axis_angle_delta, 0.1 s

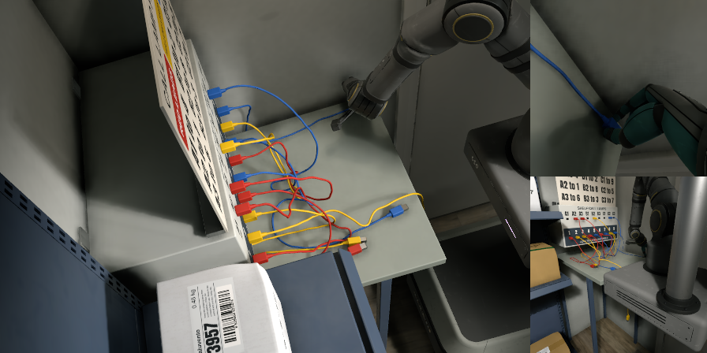R 342 -308 854, -17 -14 -98, 5 -99 14, 4, tips 13 26 104, 13 49 105, 5 36 59. Base. Camera 573 487 1883, 2 -55 -84, -96 22 -17

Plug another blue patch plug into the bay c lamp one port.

position: 0.0 0.5 0.8; gripper: 0.0; thumb: 0.2 1.4 -0.4; index: 0.2 -1.3 -0.5; middle: 0.0 0.0 -0.2
base: 0.0 0.0 0.0
